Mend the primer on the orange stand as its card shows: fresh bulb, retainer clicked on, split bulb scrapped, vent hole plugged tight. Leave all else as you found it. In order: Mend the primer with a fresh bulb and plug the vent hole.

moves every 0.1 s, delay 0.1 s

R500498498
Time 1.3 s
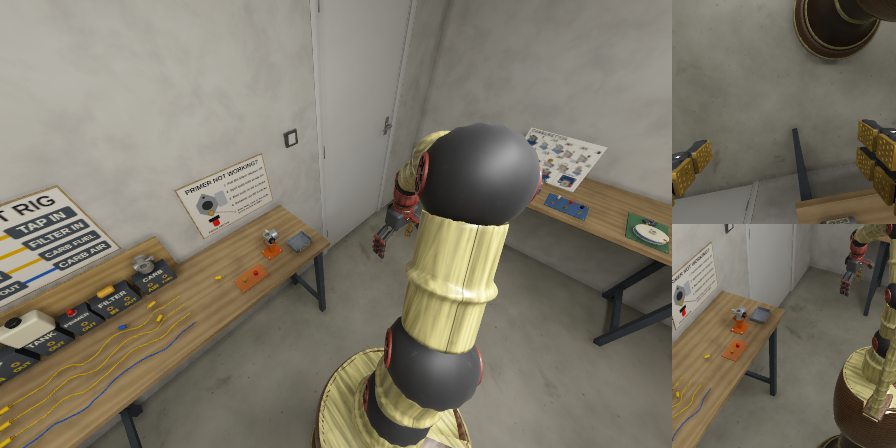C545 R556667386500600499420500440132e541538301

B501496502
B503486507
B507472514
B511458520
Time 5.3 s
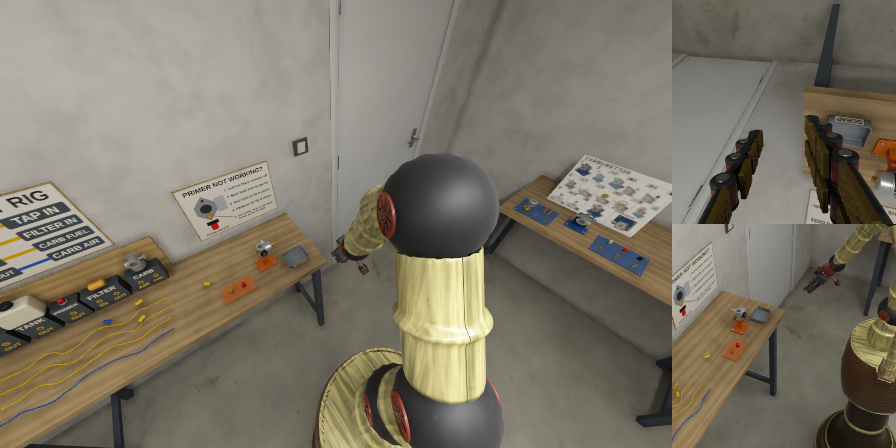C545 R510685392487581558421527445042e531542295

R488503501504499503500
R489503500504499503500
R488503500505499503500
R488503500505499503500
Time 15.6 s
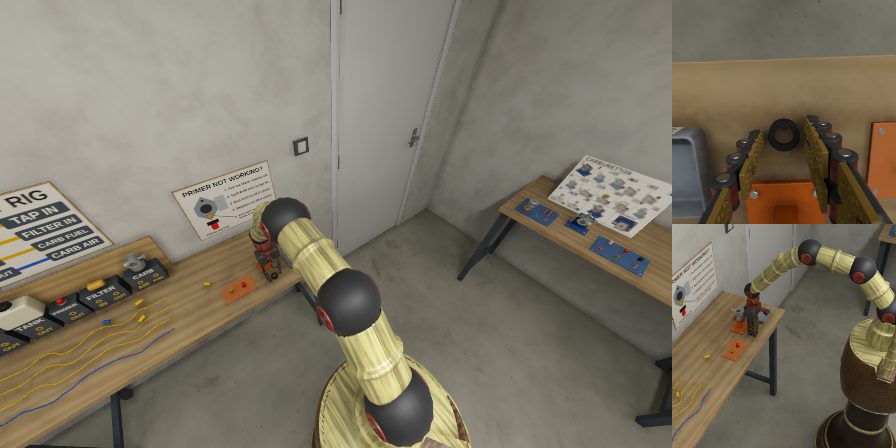C545 R433741402500600500421500439041e479596343

R501478499506500505500
R503481497511500508500
R504483496515500511500
R503484497516500512500
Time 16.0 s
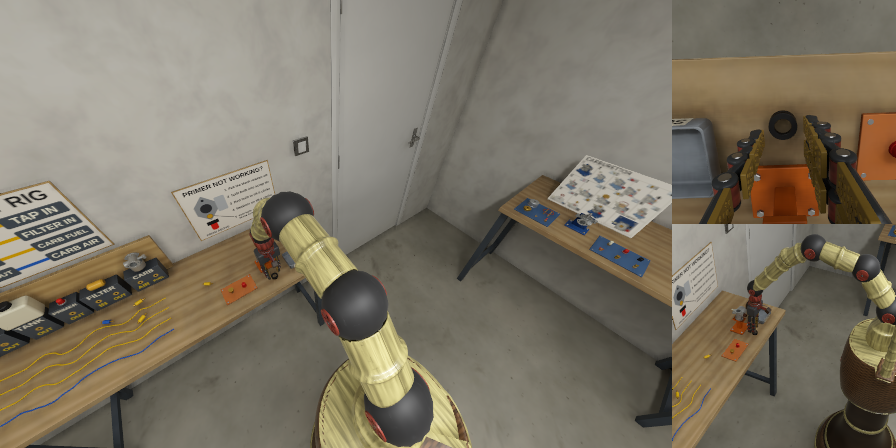C545 R433734401492599510421500439033e484585337

R502487497516500512500
R502489497516499512500
R502490496516499512500
R502490495516500513500
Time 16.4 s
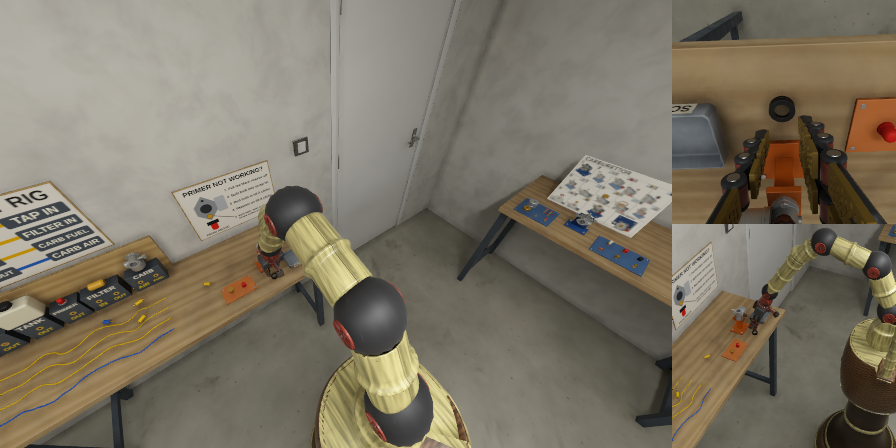C545 R433729401475591532421500438029e489579331

R502490494516500513500
R502492494516499512500
R502493494516499512500
R501495494516499513500
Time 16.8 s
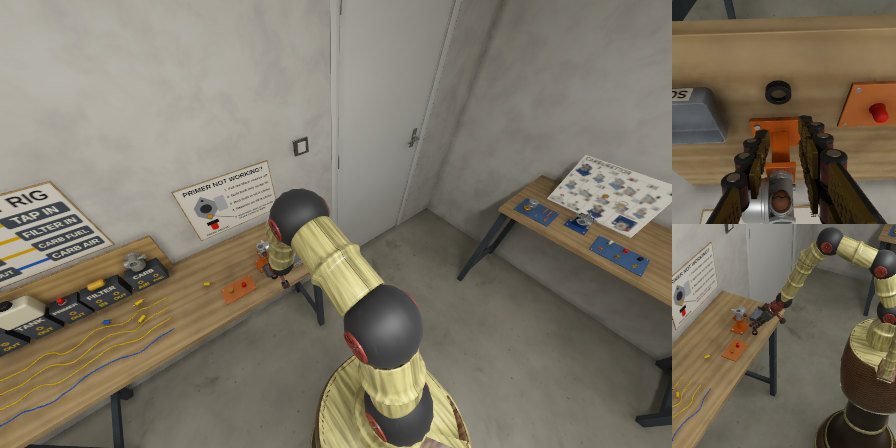C545 R433726399460576551422500438029e491579327

R501495496517500513500
R501494498517500513500
R500493501516500513500
R499493504516500513500
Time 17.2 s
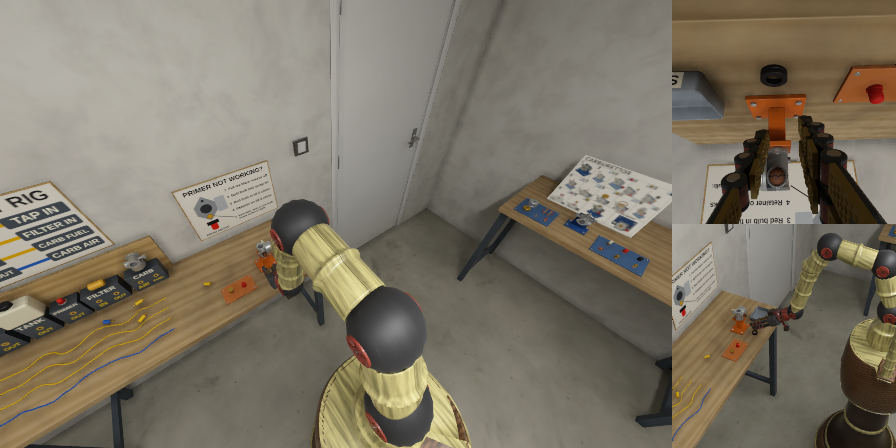C545 R433724397448555565422500438029e490587328

R499493507517500513500
R499494507517501513500
R499492508517501513500
R499491509517501512500
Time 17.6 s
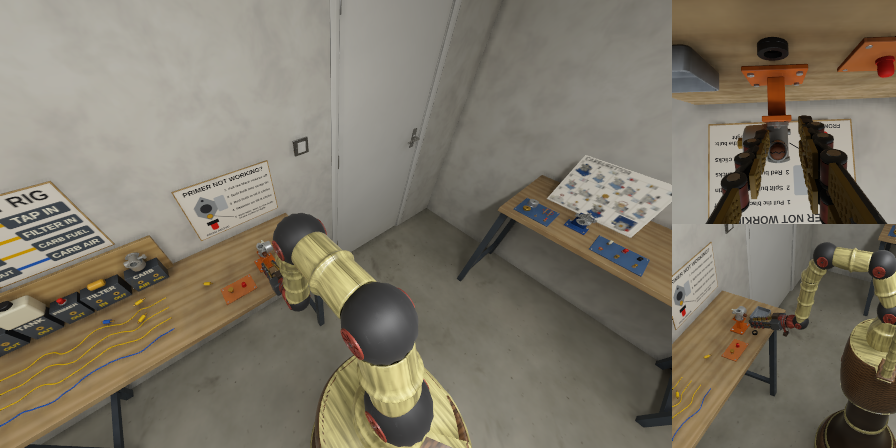C545 R432722400441529575421500438029e487601331

R499492509515501511500
R499494508512502510500
R499495506509501507500
R500497503506501504500
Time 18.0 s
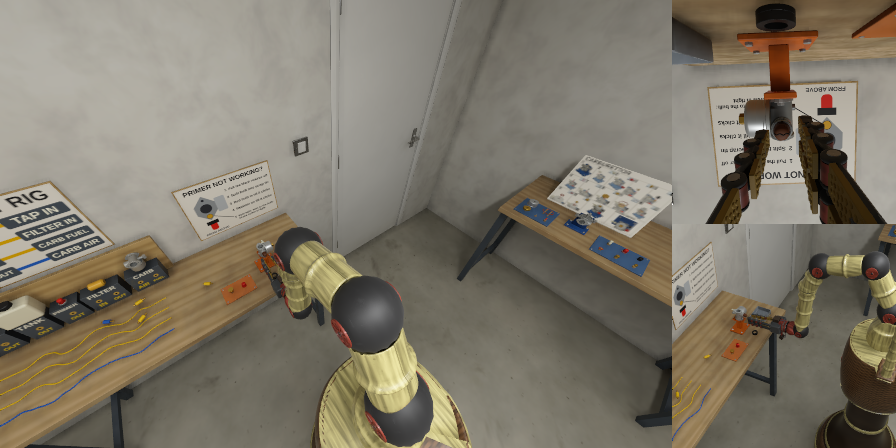C545 R432719403440505580420500440029e485613334

R502497502503500503500
hold
R501498501501500501500
hold
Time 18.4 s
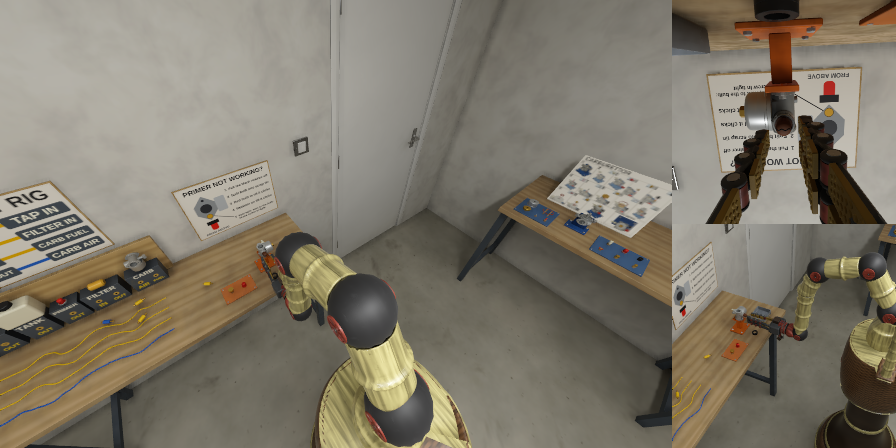C545 R432718404440500580420500440029e485615334

hold
hold
hold
R498498506
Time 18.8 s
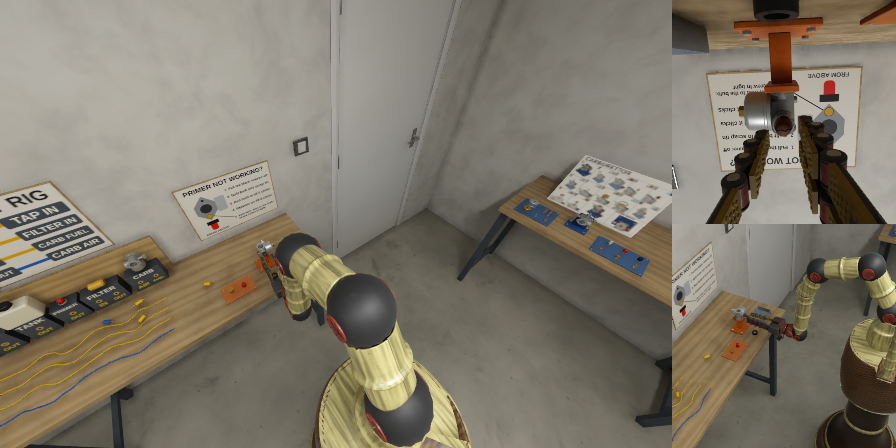C545 R431719404440500580420500440029e485615334

R494498512
R491498515
R492499512500500500482
R495498508
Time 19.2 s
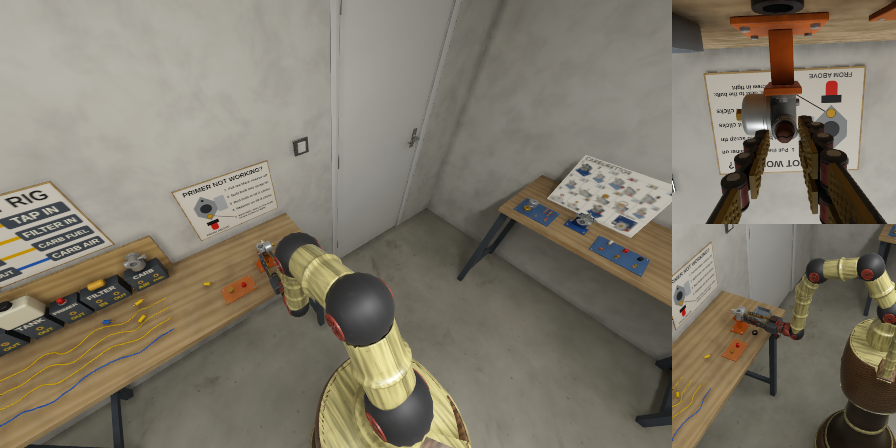C545 R428719408440500580420500440029e484616335

hold
hold
hold
R501499500
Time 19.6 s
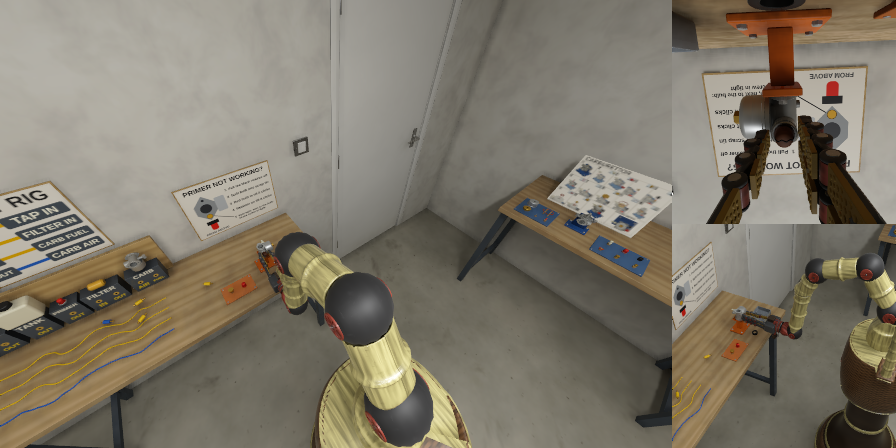C545 R427718410440500580420500440023e484616336

hold
hold
hold
R501499500500500499494
hold
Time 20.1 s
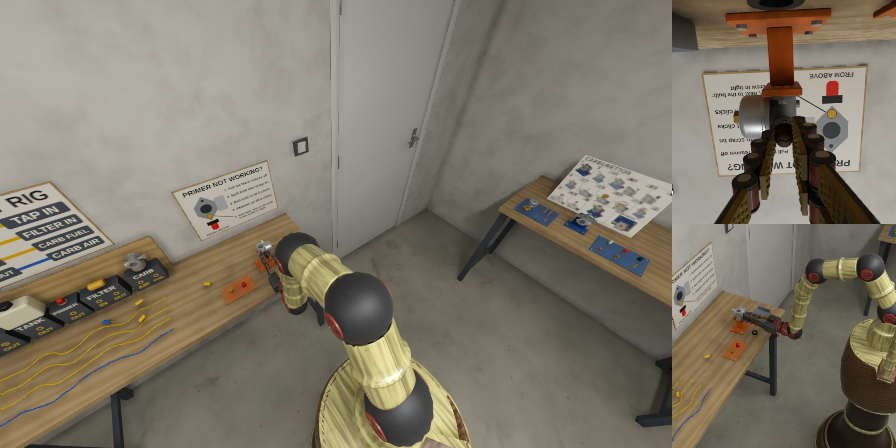C545 R427718410440500580420500440016e484616336

hold
R503499498
R504499496
R507499492
R510498489499500500500
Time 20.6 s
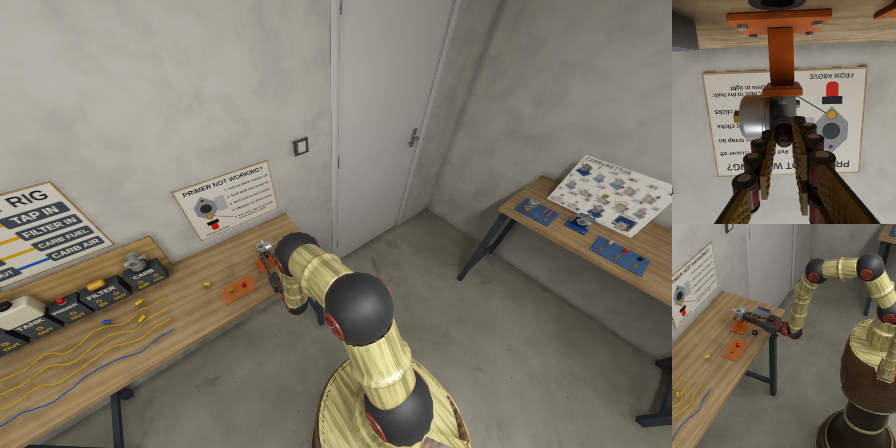C545 R428719409440500580420501440016e484616335

R515499490496501498500
R519500493493501495500
R522502498489502492500
R522503504486502490500
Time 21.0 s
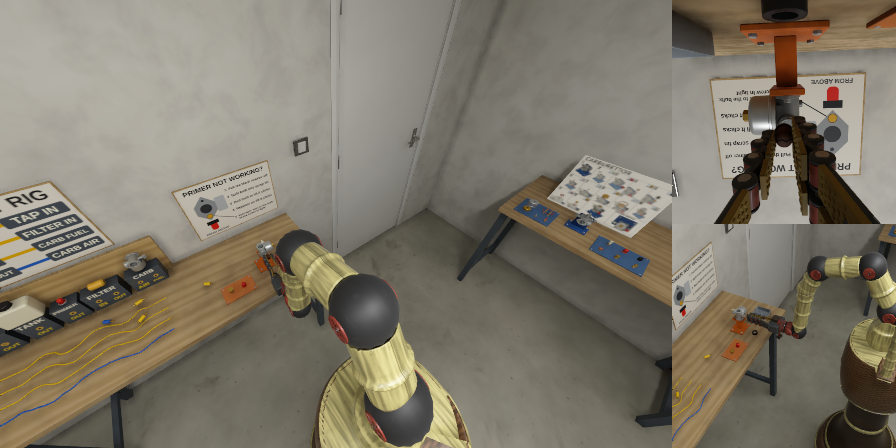C545 R434719406441508580420500441016e488609334

R521503508484503489500
R521503509483503489500
R521503509483504489500
R519502509483503489500
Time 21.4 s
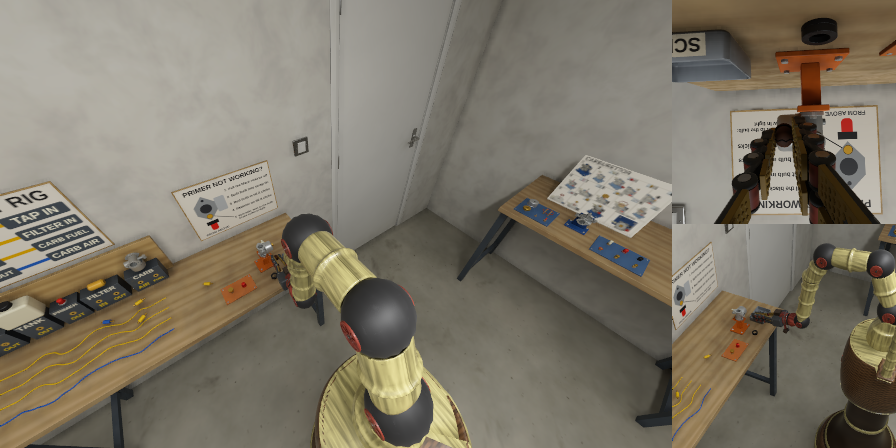C545 R442721409447534578417500444016e494594334

R518501510483503489500
R517500510483504490500
R515501512483504490500
R513502513482503490500
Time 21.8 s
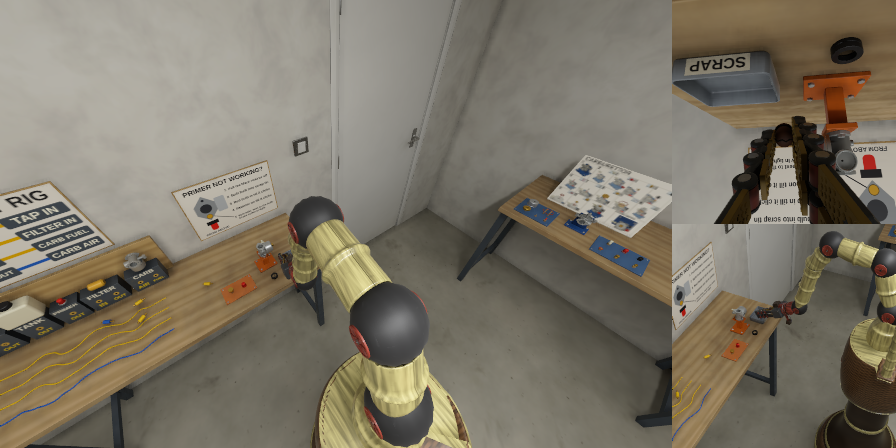C545 R448723413457558569415500448016e498583333

R511502516482503490500
R510503516482503490500
R509505517482503490500
R509505517483502490500
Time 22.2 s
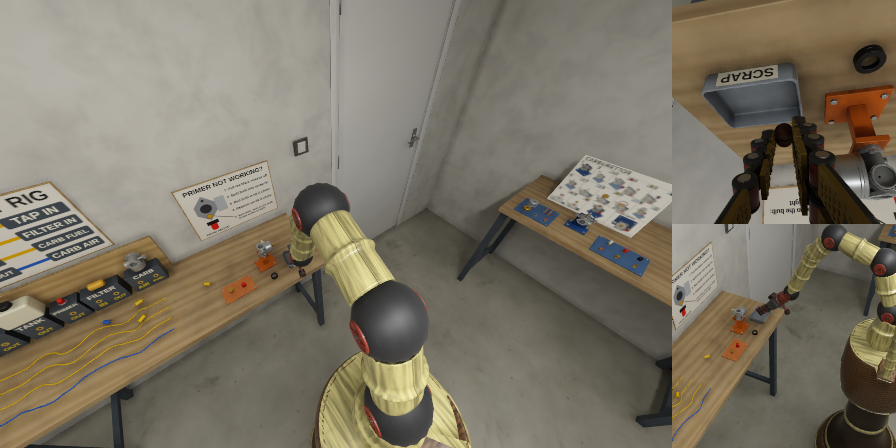C545 R452725419470579553413500451016e499579336

R508505518483502491500
R508505516484502492500
R506503513488502494500
R504501507493501496500
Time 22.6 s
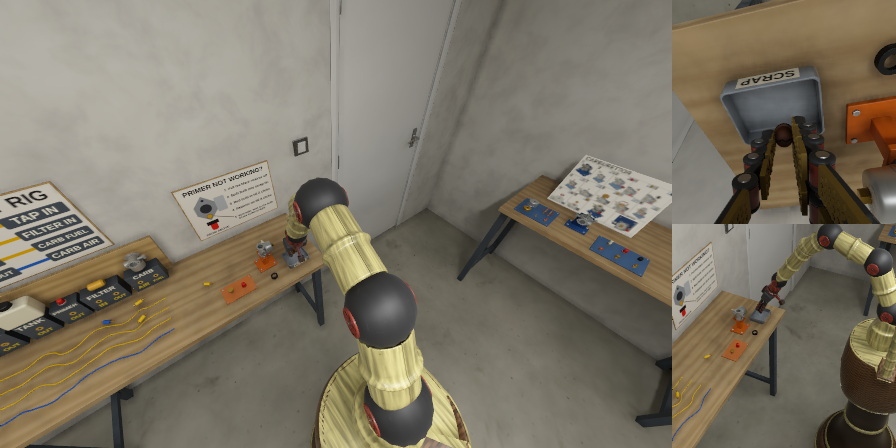C545 R455728426482592534411500454016e499583343

R502499503497501498500
hold
hold
hold
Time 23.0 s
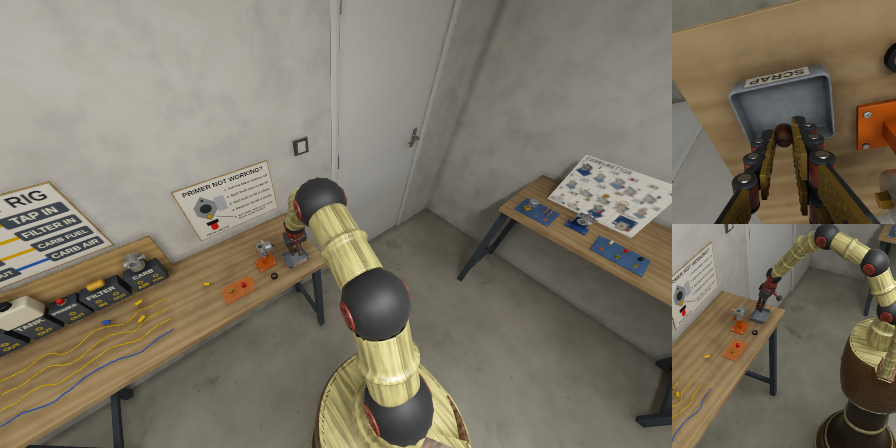C545 R455728428485594530411500454016e498584344

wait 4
R500498499
hold
hold
hold
R501504498
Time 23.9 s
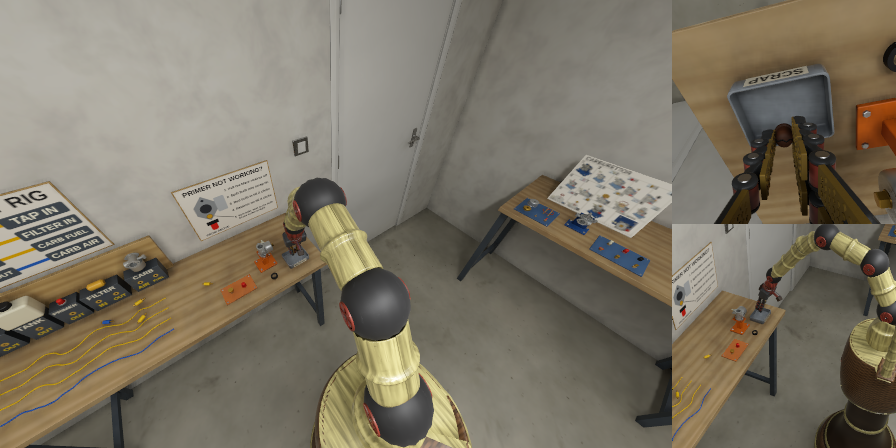C545 R455728428485594530411500454016e498584344

R501510498
R500518498
R500520499
R500518498
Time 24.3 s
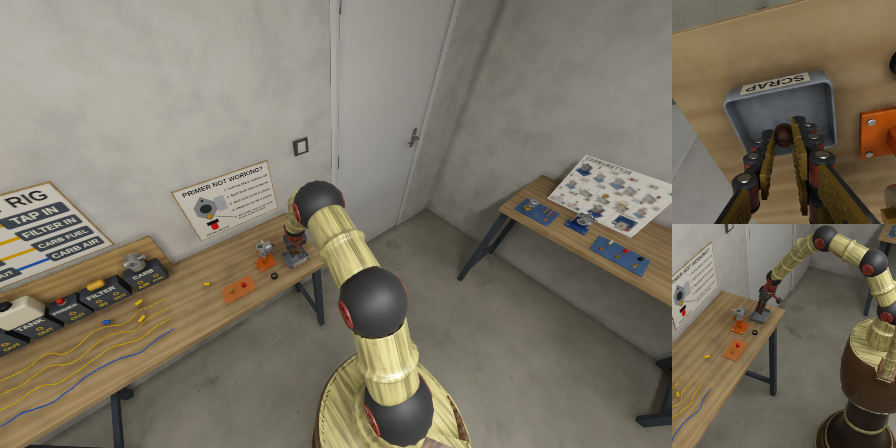C545 R455735427485594530411500455016e497588346

R501512499501500501512
R501506498
R501502498500500500500
hold
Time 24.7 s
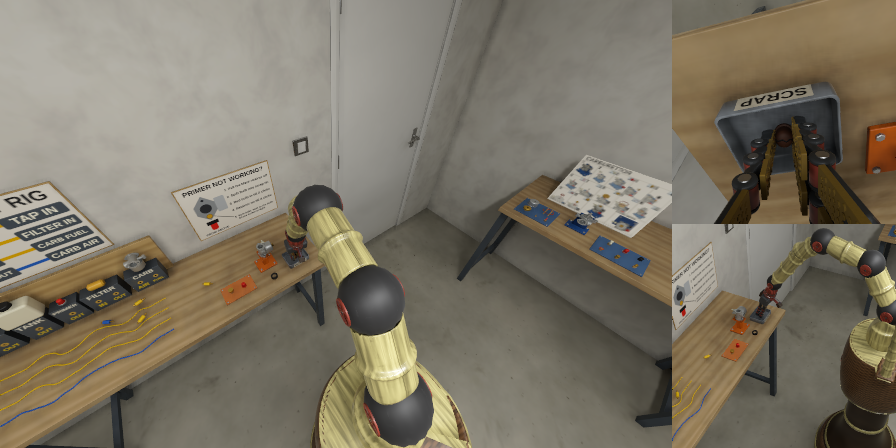C545 R455739427484594531411500455016e496591347

hold
hold
hold
hold
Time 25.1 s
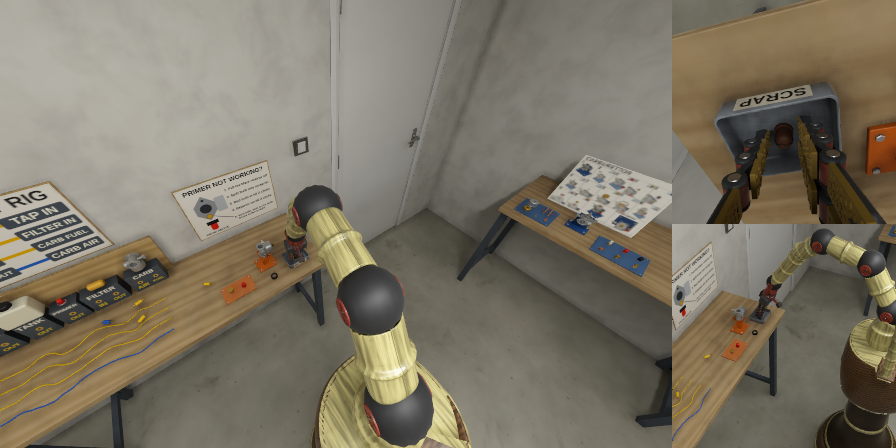C545 R455739427485594530411500454028e496591348

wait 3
R501491499
R500483498
R496475492499498500500
R490474483497497499504
R480479471495495497500
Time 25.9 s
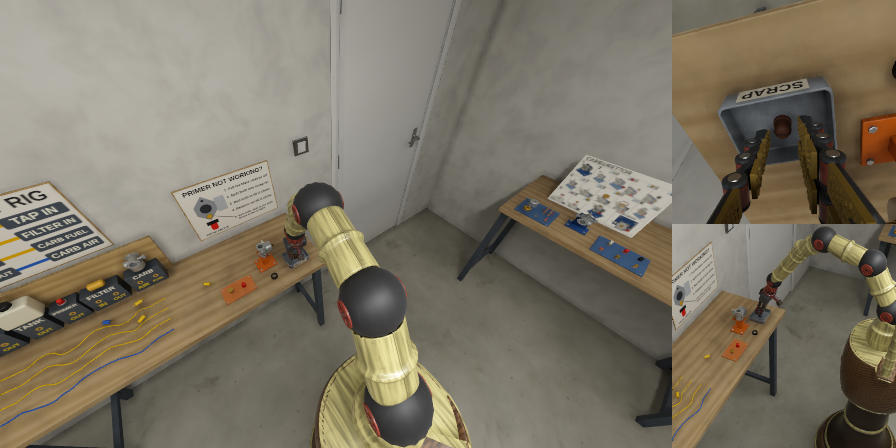C545 R454732425484594529412500453028e497585344

R470487462494493496500
R462493460494491496500
R458494462494491496500
R456494467494491496500
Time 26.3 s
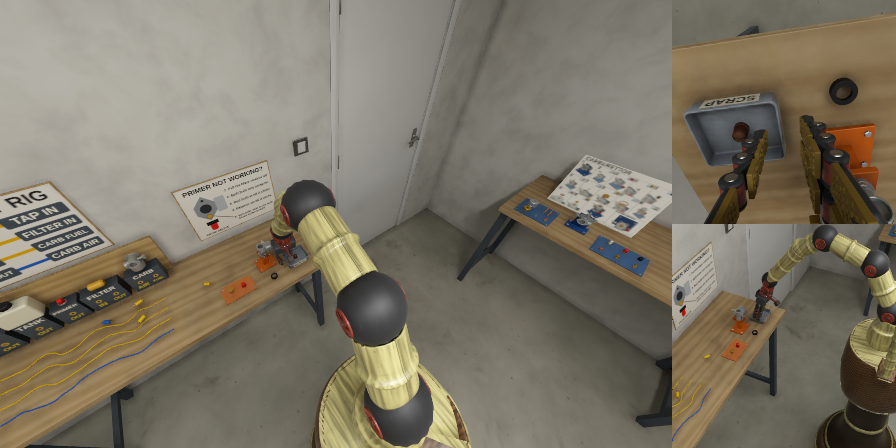C545 R442728411487597521417501445032e489581338

R454495471494491496500
R452496475494491497500
R451497476494491496500
R452500476494491496500
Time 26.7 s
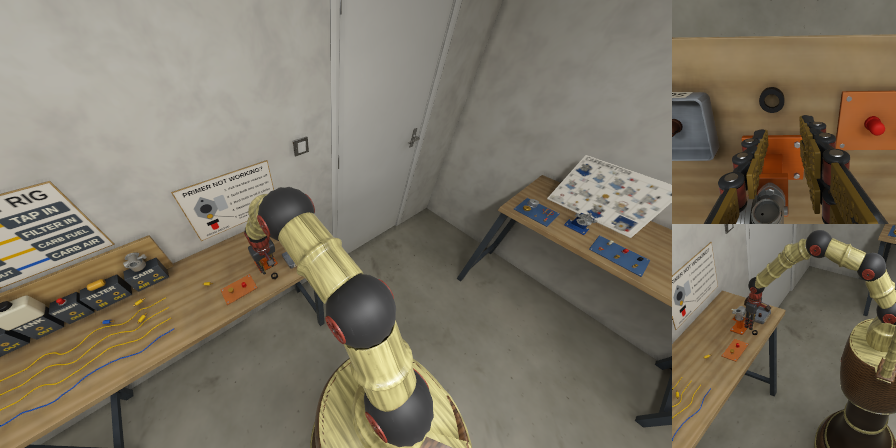C545 R423726400491599512424501435032e478585334

R454502475493492495500
R463504478494493495500
R473503483495495496500
R485503489497497498500
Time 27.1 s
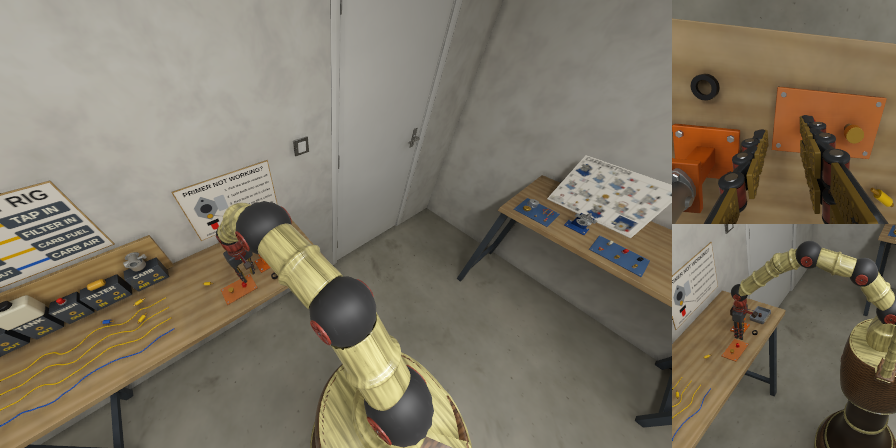C545 R407727391497600504431501427032e470591332

R491500494498498500500
R496500496499499500500
hold
hold
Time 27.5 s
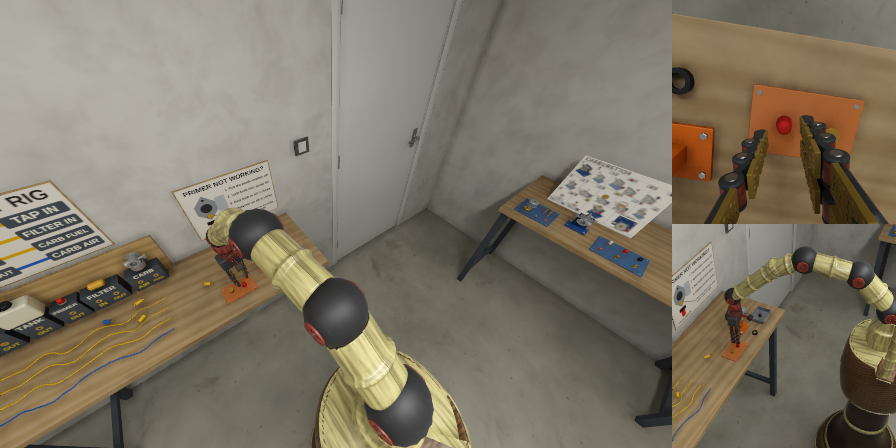C545 R402729388500600500434500425032e466595332

hold
R501498499
R501498499500499500500
R501501500
R502506501500500500500
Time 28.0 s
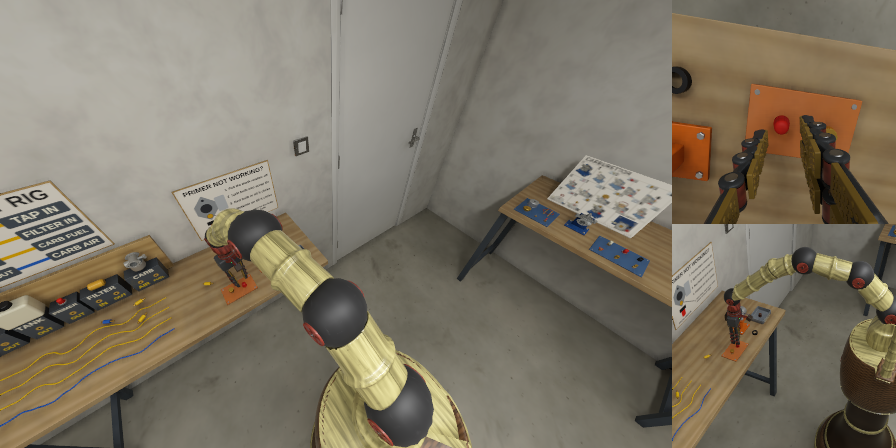C545 R402729388500600500434500425032e465595332

R502512501
R502517501
R502517501
R502514501
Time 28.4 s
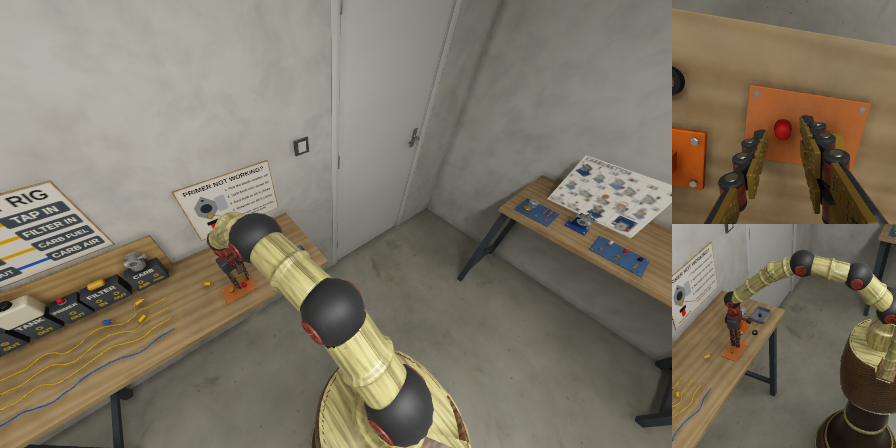C545 R402736388501600500434500425032e464600334

R501507500500500501477
R502504499
hold
hold
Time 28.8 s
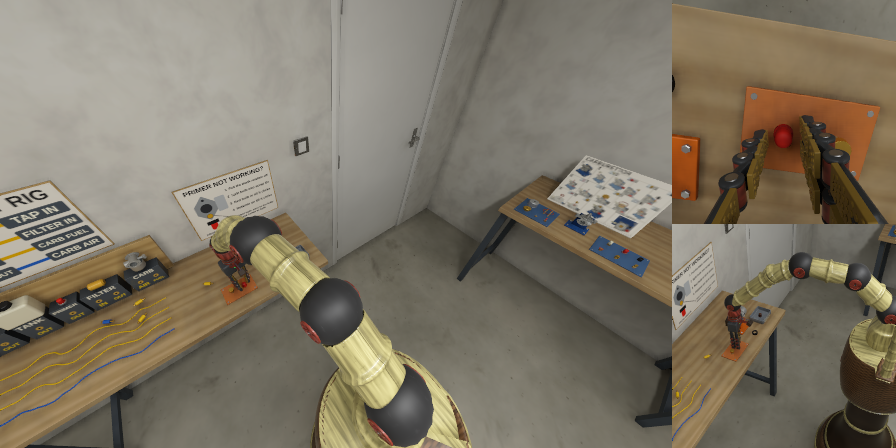C545 R402739388500600500434500425027e464602334

hold
hold
hold
hold
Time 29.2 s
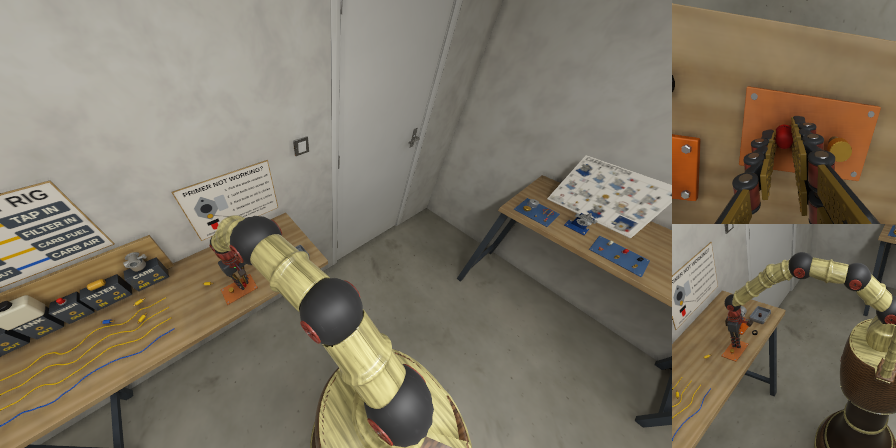C545 R402739388500600500434500425015e464602334

R501498500500500500494
hold
hold
R502498499
R502497499
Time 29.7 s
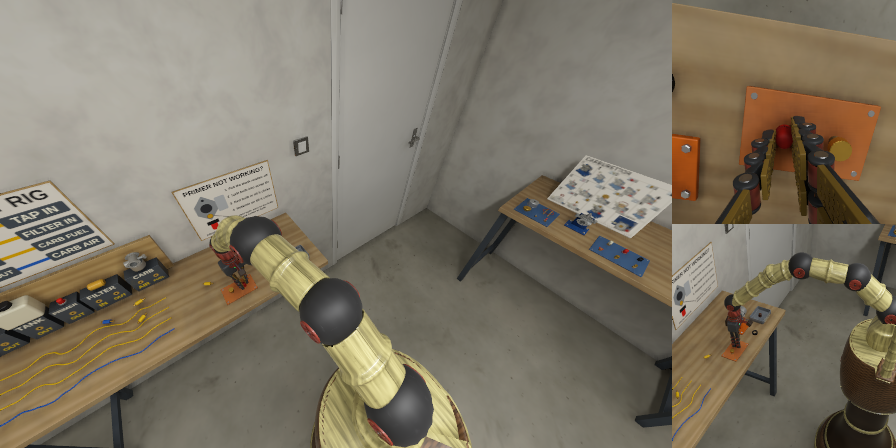C545 R402739388500600500434500425015e464602334

R502490499
R502483500501500501500
R506479503505501505500
R510482505509502510500
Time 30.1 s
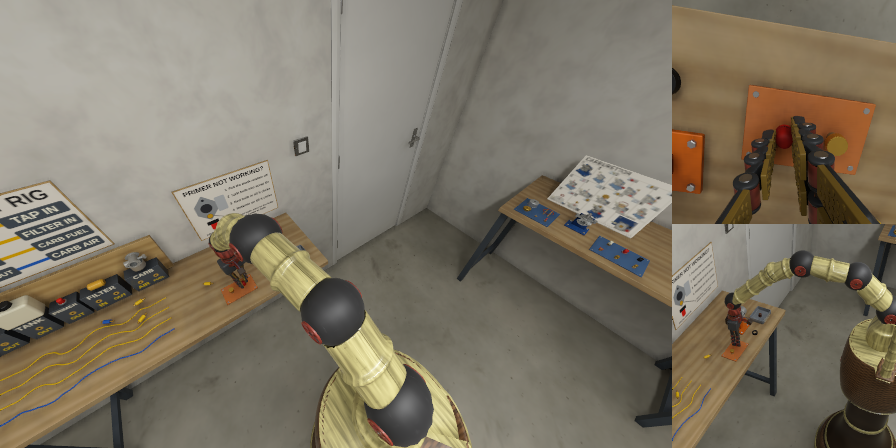C545 R403734389497600503434500425015e466597332

R514486506512502514500
R515489506514502515500
R516491506514502514500
R516492506514503514500
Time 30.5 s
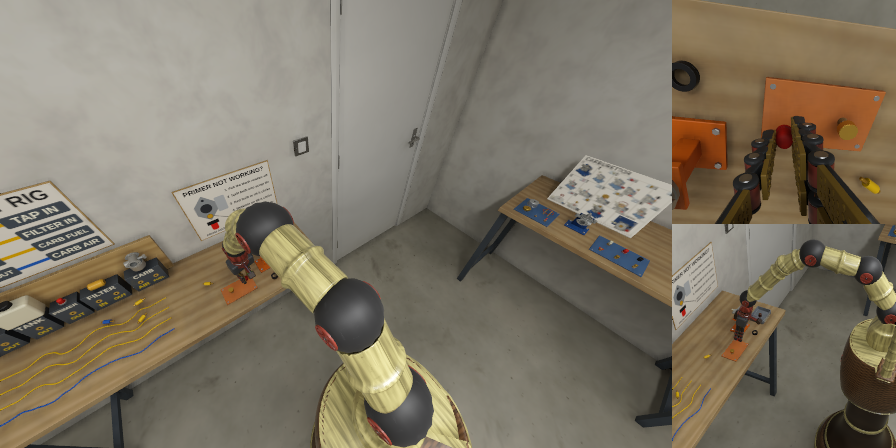C545 R407730391478595521431500427015e474585328

R516492506515503514500
R516492504515502515500
R517491502515502515500
R520492501515502514500
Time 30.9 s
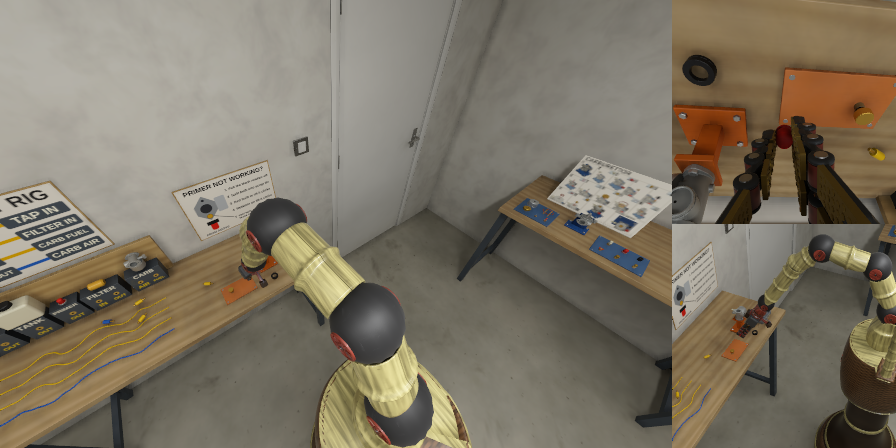C545 R413727393460583540429500430015e482581325

R521492501515503514500
R520492500515502514500
R519492501516502514500
R517493503516503513500
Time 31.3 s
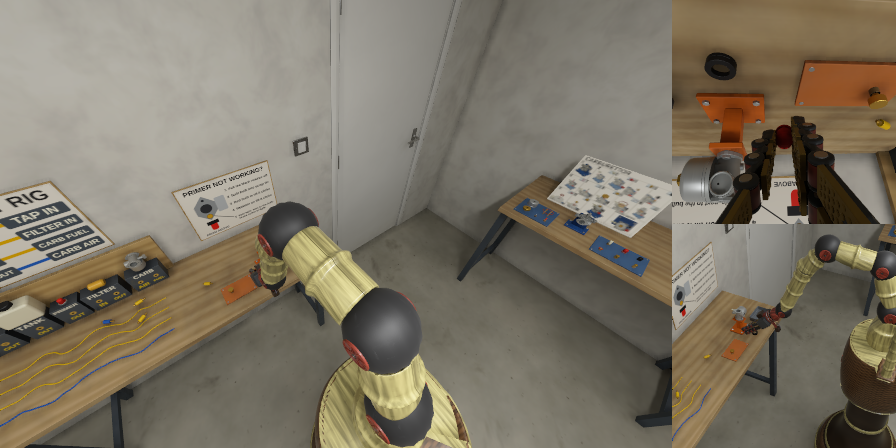C545 R421724394447564556427500432015e486584324

R515494507516503513500
R513493510516503514500
R512493511516503514500
R511493512516503513500
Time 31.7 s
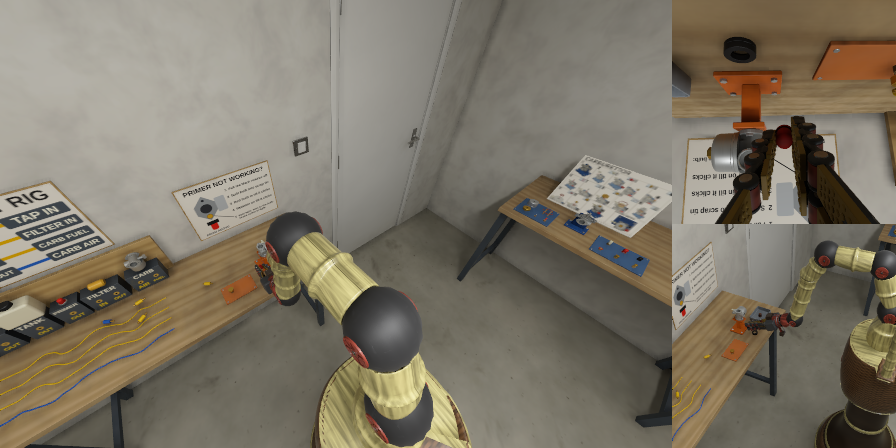C545 R426722397440539570424500435015e487594327

R510493514517503513500
R509494515517503513500
R508495514515503512500
R506495512513503510500
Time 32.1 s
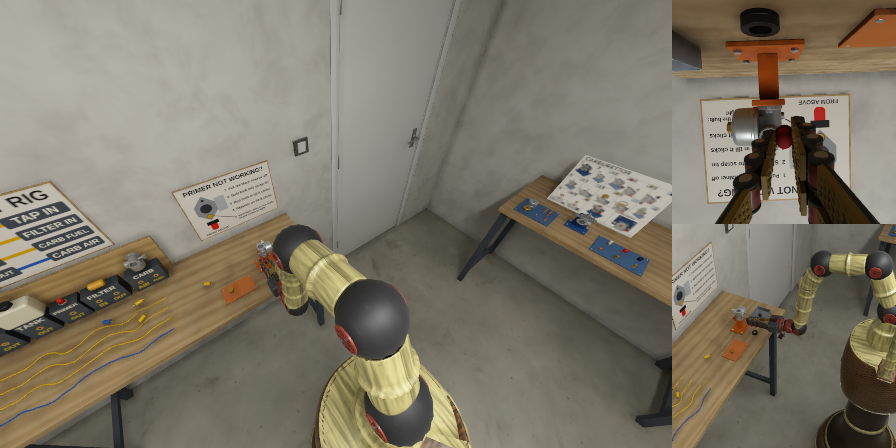C545 R429720403439512578421500438015e486608332

R504496509509502507500
R503497505505501504500
R503497503503501502500
Re490505513
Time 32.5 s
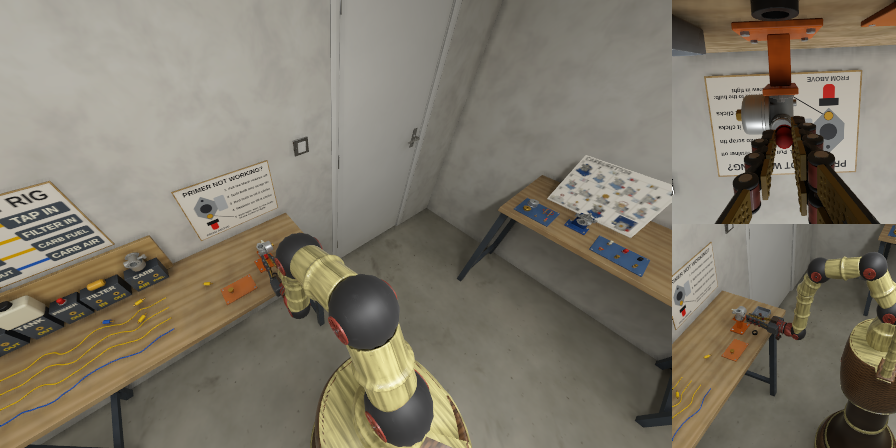C545 R430719405440501580420500440015e486615334

R501498501501500501500
hold
Re494503506
hold
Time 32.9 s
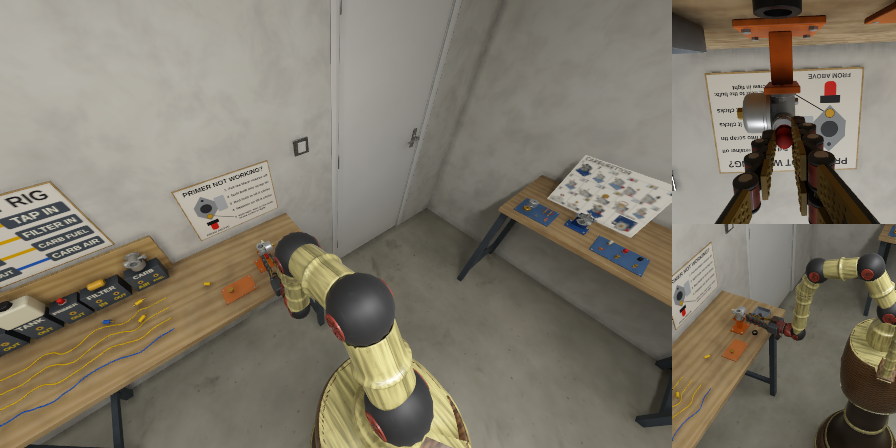C545 R430719406440500580420500440015e484615335

hold
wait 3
R502498500
hold
hold
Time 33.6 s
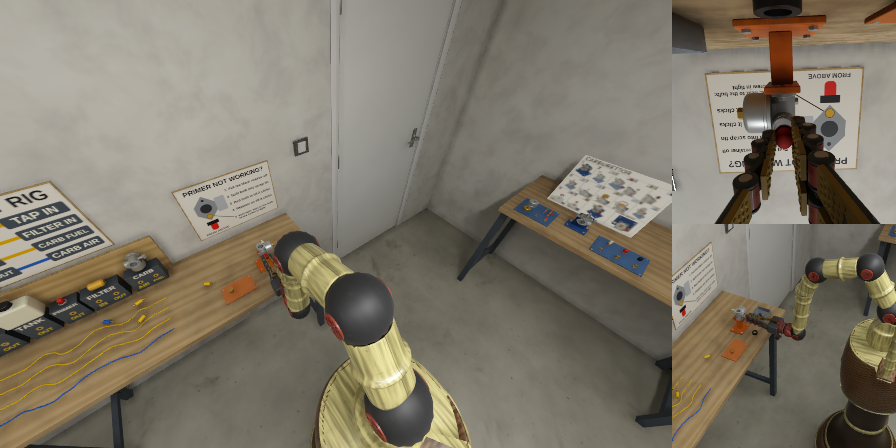C545 R430719406440500580420500440015e484615336

hold
R501498500
R500499502
R499499504
R498498505
R498497505
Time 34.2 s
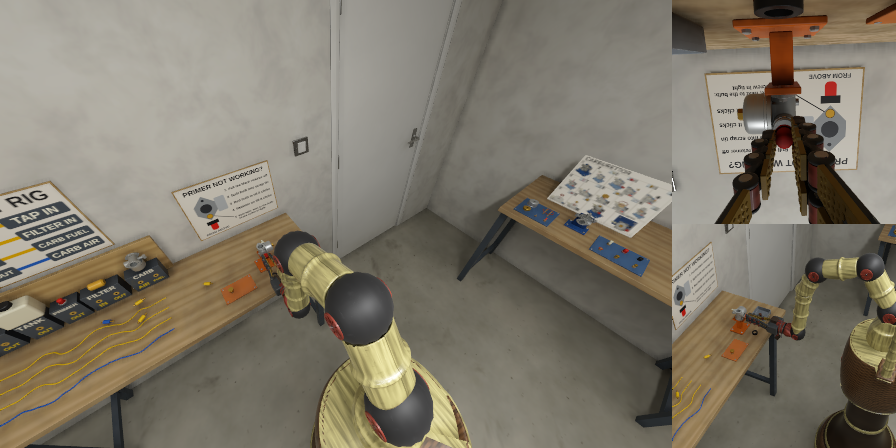C545 R429719407440500580420500440015e484616336

R498498504
R498499504
R498498504
R498498504
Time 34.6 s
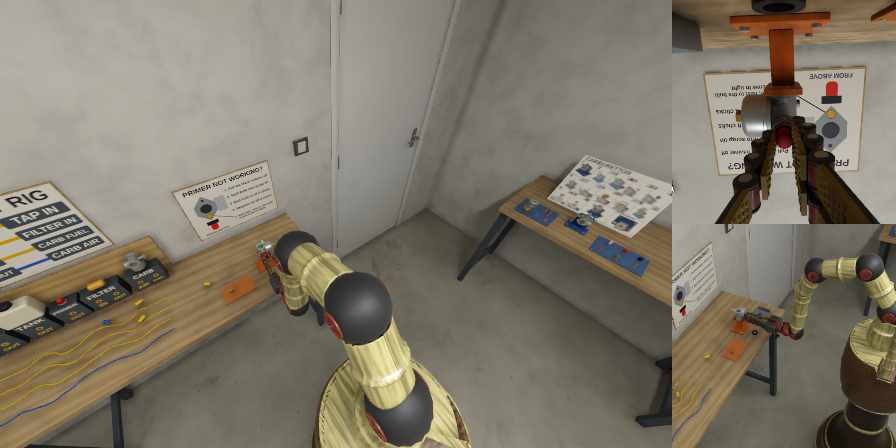C545 R428719409440500580420500440015e484616337

R498498504
R498498505
R497498506
R496498508
